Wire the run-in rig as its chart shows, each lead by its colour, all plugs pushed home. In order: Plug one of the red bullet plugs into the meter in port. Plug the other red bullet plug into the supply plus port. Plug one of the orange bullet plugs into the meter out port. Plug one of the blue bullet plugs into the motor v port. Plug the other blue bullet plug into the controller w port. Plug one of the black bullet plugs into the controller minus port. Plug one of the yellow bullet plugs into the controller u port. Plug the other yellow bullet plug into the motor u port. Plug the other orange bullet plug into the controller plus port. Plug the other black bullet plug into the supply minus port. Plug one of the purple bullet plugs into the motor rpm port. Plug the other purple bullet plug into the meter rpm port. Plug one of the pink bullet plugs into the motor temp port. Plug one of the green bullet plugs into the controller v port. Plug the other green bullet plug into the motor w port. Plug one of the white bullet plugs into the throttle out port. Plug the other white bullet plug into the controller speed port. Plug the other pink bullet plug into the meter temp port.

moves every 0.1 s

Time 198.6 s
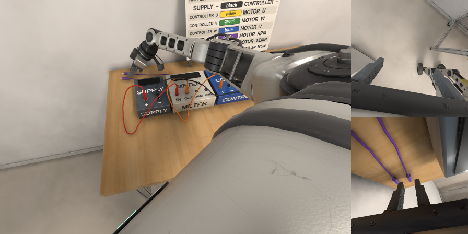C555 R445614389436577505492500400024e531560336 L376573203489598517583500556110e410557139 E457554

R486507502499497500500
R481509501
R482510501500499500500
R487511500
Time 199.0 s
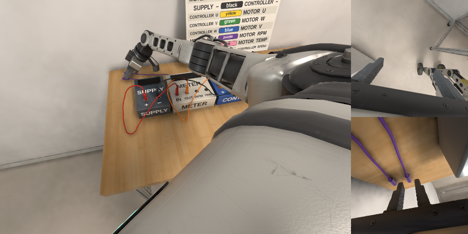C555 R440617390436577503495499400024e518560334 L376573203489598516583500556110e410557139 E457554

R493513500
R497511501
R499507500
hold
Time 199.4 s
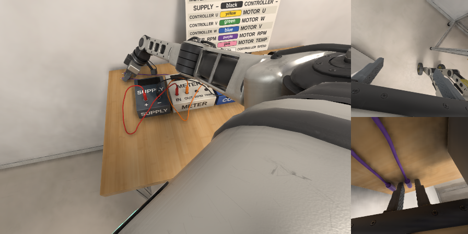C555 R437622390436576503495500400024e511560331 L376573203489598517583500556110e410557139 E457554

hold
hold
R500500500500500500476
hold
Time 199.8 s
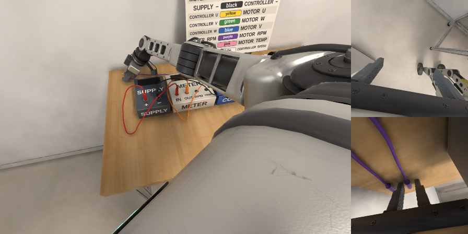C555 R437622390436577503495500400013e511560331 L376573203489598517583500556110e410557139 E457554

hold
hold
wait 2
R500490500500498499500
R500479500500496498500
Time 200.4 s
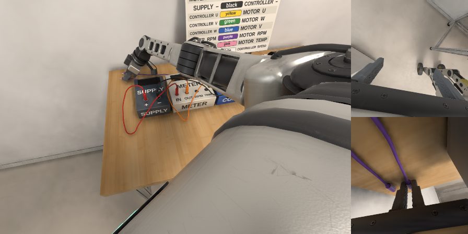C555 R437621390436577502496500400011e512559332 L376573203489598517583500556110e410557139 E457554

R500466500500495497500
R501460499500494496500
R501456499500494495500
R501455498500493495500e500473507
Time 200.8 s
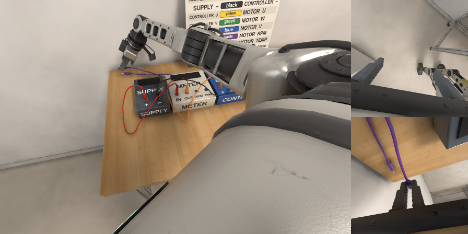C555 R437605390440580498504500400011e514552335 L376573203489598517583500556110e410557139 E457554

R502454498500493495500e497471506
R504455497500492494500
R509456491501491492500
R514457485502489489500
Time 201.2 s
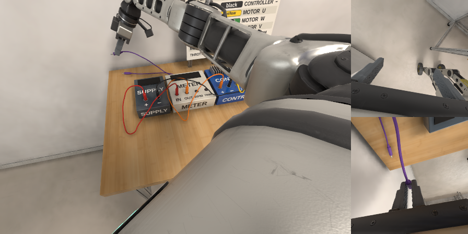C555 R439585388449585492516500401011e514541338 L376573203489598517583500556110e410557139 E457554

R520461482503488487500
R522464480503487486500
R522466480504487486500
R522466481505487486500
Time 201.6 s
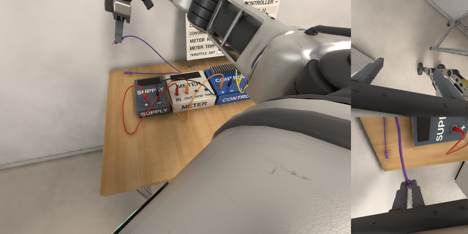C555 R448569380468594489534500406010e518532340 L376573203489598517583500556110e410557139 E457554

R521468483505487486500e503478500
R519469486506487487500e501478499
R516470488506487487500e497478497
R514472490507487488500
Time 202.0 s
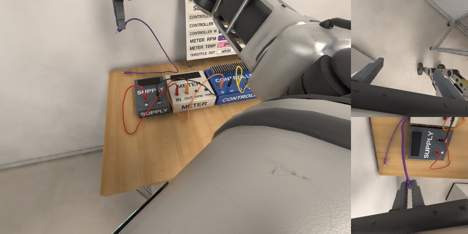C555 R456556374489599494551500414010e519523339 L376573203489598517583500556110e410557139 E457554

R512473492508487488500
R511475495508487489500e496479495
R509475496508486489500e497475493
R507476498509486490500e498473492
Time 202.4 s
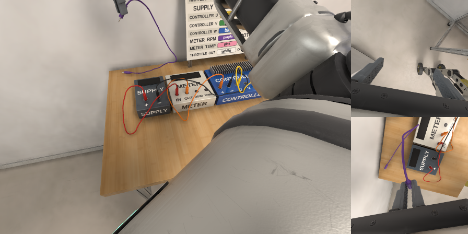C555 R460546371504600503565500424010e518514337 L376573203489598516583500556110e410557139 E457554

R506477500510487490500e499474491
R505478502510487491500e499474491
R504478503511486491500e501475490
R504478503511486492500e503476490
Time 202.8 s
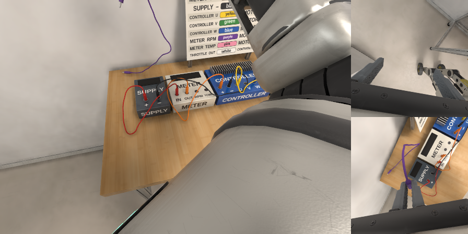C555 R463535372517596522581500441010e518503333 L376573203489598517583500556110e410557139 E457554

R503478503511487493500e505480491
R503478503512487494500
R503478503512487494500
R503478503512487494500
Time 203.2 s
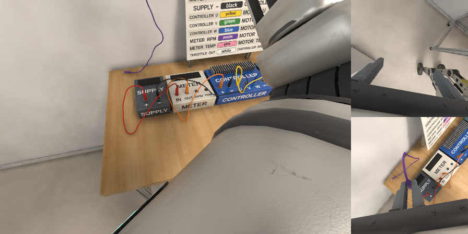C555 R464525373520589542591500458011e520496330 L376573203489598517583500556110e410557139 E457554

R502477502513487495500
R501475502513486496500
R501473502513486496500
R501471502513487497500
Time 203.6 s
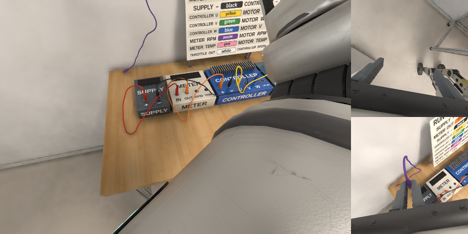C555 R465515374515577562597500477011e525491329 L376573203489598517583500556110e410557139 E457554

R501468501514487498500
R500465501514487499500e517487494
R500462500514487499500e517487492
R500458499514487500500e516489493
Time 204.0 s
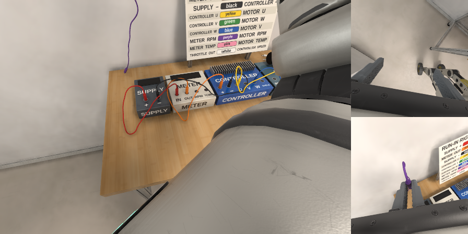C555 R465502374505565576600500494011e532487327 L376573203489598517583500556110e410557139 E457554

R500454498514487500500e516490493
R500450497514488501500e515490493
R499446496514488502500
R498443496515487503500
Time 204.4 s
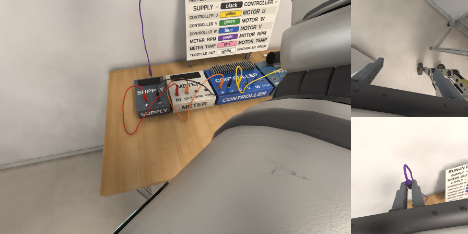C555 R465479373486545588599500515011e538483324 L376573203489598517583500556110e410557139 E457554

R499442496515487503500
R500441495514488504500
R499441493514488505500
R499443491513487505500e508494493
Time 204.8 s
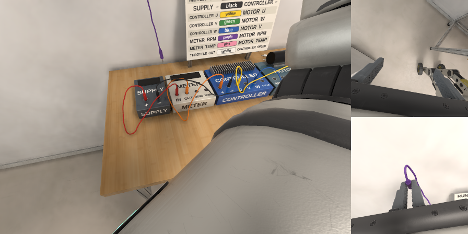C555 R464454370468525591594500533011e542480321 L376573203489598517583500556110e410557139 E457554

R502448484511485505500e511494492
R505454474509484505500e514496494
R507464463507483504500e517498496
R509475454504482502500e520500497
